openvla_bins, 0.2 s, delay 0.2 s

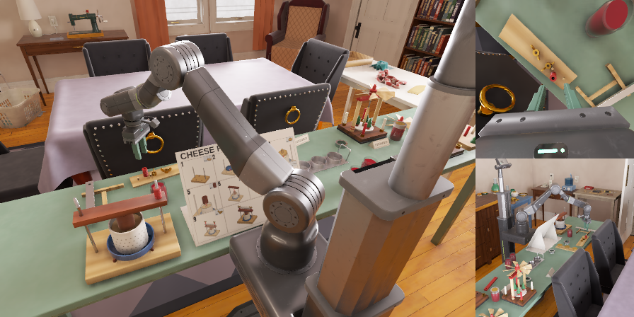R -377 -21 1103, -1 83 56, -22 55 -81, 36. Base. Camera 731, 1 -83 -56

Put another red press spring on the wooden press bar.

128 135 133 128 128 128 84 128 128 128
